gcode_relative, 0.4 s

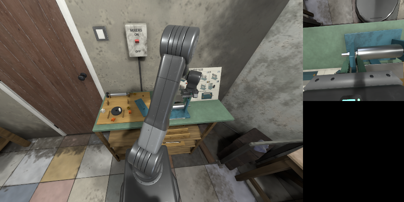R 448 -333 121, 2 -1 -100, -2 100 -1, 20. Base. Head -5 44. Camera -87 -9 684, 71 -7 -70, -9 -100 0

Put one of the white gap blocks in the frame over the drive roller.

G91 G1 X0.0 Y0.0 Z0.0 A0.0 B0.0 C0.0 S29.5
